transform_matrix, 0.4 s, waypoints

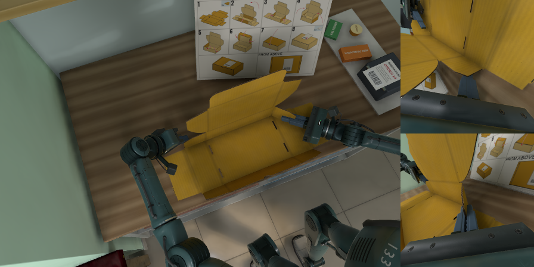R 519 -67 851, 74 64 -21, 65 -76 -2, 2. L 593 269 867, 9 -70 -71, 7 72 -70, 0. Base. Camera 297 363 1793, 30 -15 -94, -44 -90 0
right matrix: 0.169 0.653 0.738 0.519 0.118 -0.757 0.643 -0.067 0.979 -0.021 -0.205 0.851; gripper: 0.002
left matrix: -0.993 0.070 0.094 0.593 -0.016 0.715 -0.699 0.269 -0.116 -0.696 -0.709 0.867; gripper: 0.000
base: 0.000 0.000 0.000

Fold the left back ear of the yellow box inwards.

right matrix: 0.158 0.659 0.735 0.519 0.126 -0.752 0.647 -0.068 0.979 -0.009 -0.202 0.848; gripper: 0.000
left matrix: -0.993 0.071 0.093 0.534 -0.012 0.729 -0.685 0.257 -0.116 -0.681 -0.723 0.866
